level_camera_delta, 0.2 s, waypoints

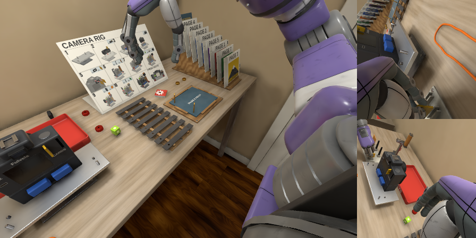R -45 114 307, 0 100 0, -100 0 -1, 59, tips 15 9 124, 21 84 125, 4 84 125, -13 84 121. L -433 383 21, -40 85 33, -64 0 -77, 0, tips 15 -39 124, 24 -52 126, 6 -53 125, -10 -41 57. Base. Head -50 43. Camera 434, 0 68 73, 100 0 0

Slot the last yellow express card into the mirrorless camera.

R500500500500500500499t500500500i500500500m500500500r500500500 L524461508499500499500t502482492i497510495m499508495r500499499 B500500500
